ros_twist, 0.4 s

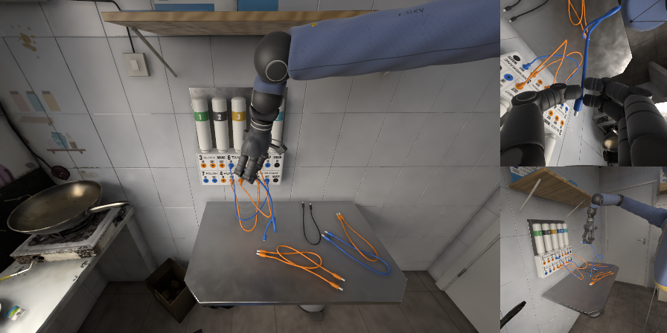R 659 71 429, 16 16 -97, -90 43 -7, 0, tips 0 -14 159, 15 9 160, -15 9 160. Base. Head 7 31. Camera 146 8 773, 85 11 -51, 13 -99 0

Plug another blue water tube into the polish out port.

twist: {linear: {x: 0.148, y: 0.224, z: -0.100}, angular: {x: 0.13, y: 0.25, z: -0.82}}
gripper: {position: 0.000}
thumb: {thumb_x: 0.000, thumb_y: 0.000, thumb_z: 0.000}
index: {index_x: 0.000, index_y: 0.000, index_z: 0.000}
middle: {middle_x: 0.000, middle_y: 0.000, middle_z: 0.000}
cmd_vel: {linear: {x: 0.000, y: 0.000}, angular: {z: 0.000}}
head: {pan: 0.00, tilt: 0.00}
